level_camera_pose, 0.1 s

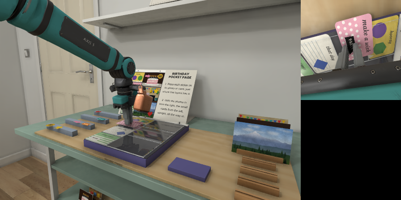R -92 230 733, 8 99 12, 51 -15 85, 12. Camera 288, 0 19 98, 100 0 0
R477558433508599512551485585012

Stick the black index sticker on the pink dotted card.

R477558434500600501552500586012
